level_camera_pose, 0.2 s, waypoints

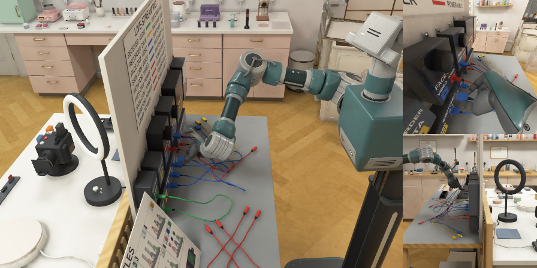R -78 793 969, -60 80 11, 17 -1 99, 7, tips 15 31 125, 16 60 127, 7 45 63, -10 43 56, -22 42 51. Base. Camera 972, -2 58 81, 100 3 0
R480698492440580511517499599007t500500500i500500500m500500500r500500500l500500500 B500500500

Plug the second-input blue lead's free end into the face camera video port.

R477698493440579513520498598000t502515496i502486495
